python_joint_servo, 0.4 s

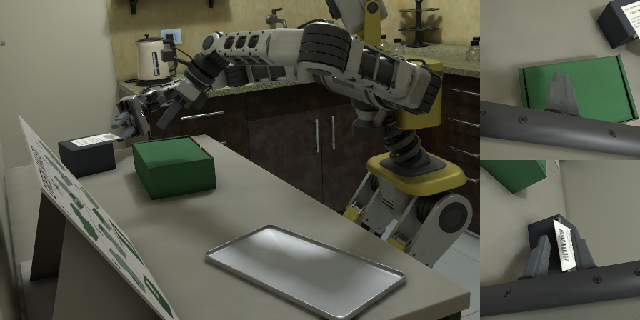R joints 85 48 -99 51 0 54 3, 653 -258 83, 51 84 -20, 25 8 97, 30. L joints 116 23 -103 93 -102 61 59, 568 22 157, 64 -21 -74, -31 -95 0, 0. Torso joints 301. Base. Camera 732 1276 447, -25 -92 -30, -96 28 -7
right.servo_j([1.487, 0.831, -1.730, 0.896, -0.005, 0.942, 0.060])
right.gripper.move(0.030)
left.servo_j([2.023, 0.406, -1.806, 1.632, -1.772, 1.059, 1.027])
left.gripper.move(0.000)
torso.move(0.301)
base.move(0.000, 0.000, 0.000)

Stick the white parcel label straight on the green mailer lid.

right.servo_j([1.484, 0.782, -1.724, 0.826, -0.007, 0.954, 0.068])
